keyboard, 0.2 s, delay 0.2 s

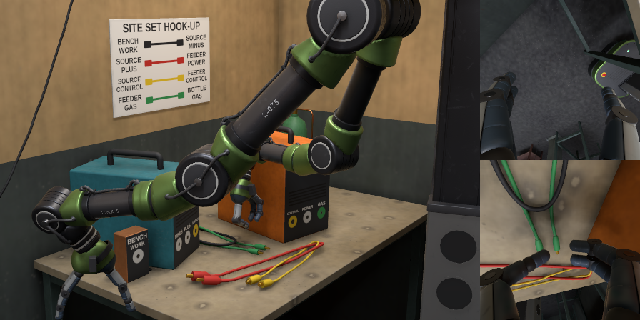R 34 638 1808, 24 97 10, 51 -21 84, 27, tips 0 -23 129, 12 21 130, -12 21 130. L -307 629 1247, -2 100 1, 98 1 19, 126, tips 0 75 145, 12 -74 147, -12 -74 147. Base. Camera 712, 0 24 97, 100 0 0

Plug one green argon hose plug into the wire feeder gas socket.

R> d4 f5 s1 k3 l1
